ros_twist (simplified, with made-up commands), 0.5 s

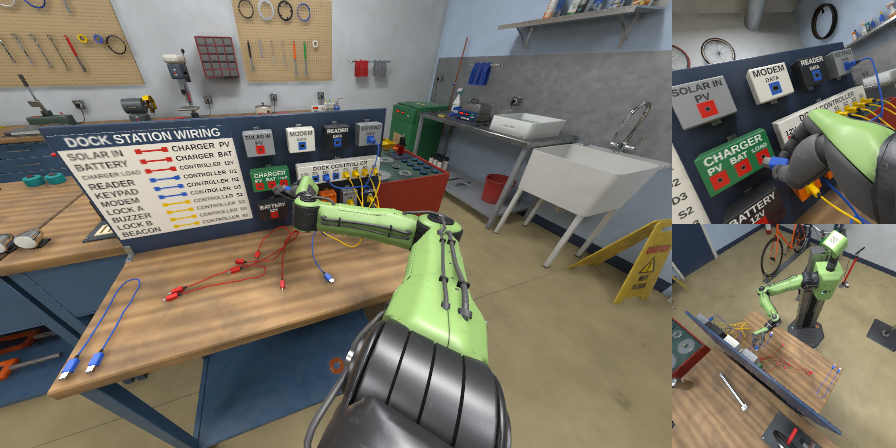R 542 -559 218, 86 -22 -46, -6 -94 33, 2, tips 17 36 124, 16 61 125, 7 46 61, -10 44 54. Base. Head -60 36. Camera 94 -76 546, 41 -70 -58, -86 -50 0

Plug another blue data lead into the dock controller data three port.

twist: {linear: {x: 0.000, y: 0.000, z: 0.000}, angular: {x: 0.00, y: 0.00, z: 0.00}}
gripper: {position: 0.000}
thumb: {thumb_x: 0.000, thumb_y: 0.000, thumb_z: 0.000}
index: {index_x: 0.000, index_y: 0.000, index_z: 0.000}
middle: {middle_x: 0.000, middle_y: -0.002, middle_z: 0.002}
ring: {ring_x: 0.000, ring_y: 0.000, ring_z: 0.000}
cmd_vel: {linear: {x: 0.000, y: 0.000}, angular: {z: 0.000}}
head: {pan: 0.00, tilt: 0.00}
